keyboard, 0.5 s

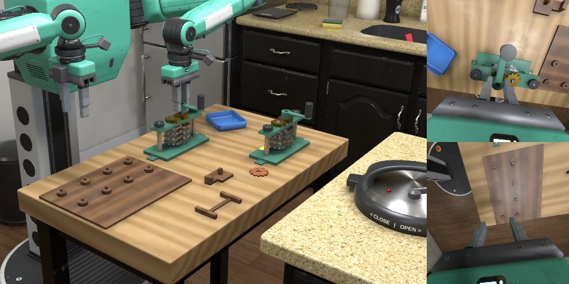R -320 496 1332, 1 100 0, 80 -1 -60, 53. L -82 576 1589, 2 100 -2, -60 0 -80, 25. Base. Camera 699, 1 40 92, 100 -1 0

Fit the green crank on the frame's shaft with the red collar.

L> a1 f8 x10
